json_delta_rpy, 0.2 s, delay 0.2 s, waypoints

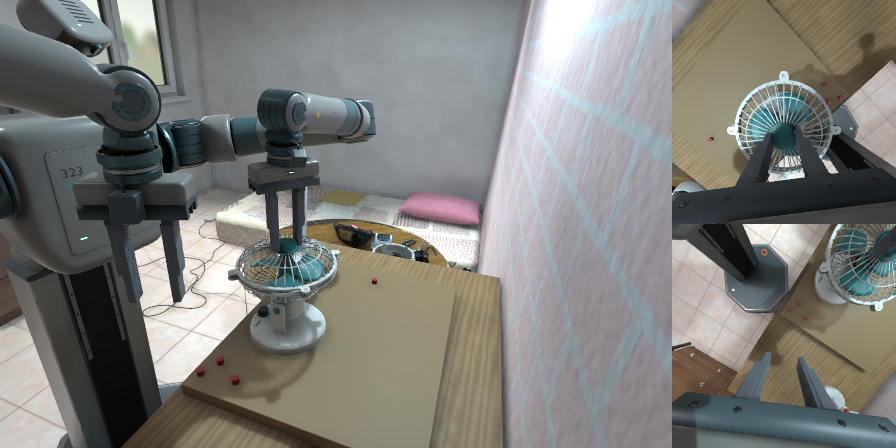R 449 -128 296, 0 0 -100, 82 58 0, 48. L 449 163 254, 0 1 -100, -44 -90 -1, 40. Base. Camera 889 -386 611, -46 78 -41, 85 52 3

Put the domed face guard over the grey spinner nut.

{"right": {"position": {"x": 0.3, "y": 0.0, "z": -0.4}, "rotation": {"roll": 0.1, "pitch": 0.4, "yaw": 0.0}}, "left": {"position": {"x": -0.2, "y": 0.4, "z": -6.3}, "rotation": {"roll": -0.3, "pitch": -0.2, "yaw": -0.6}, "grip": 0.01}, "base": {"forward": -0.6, "left": -0.5, "turn_left": 0.0}}
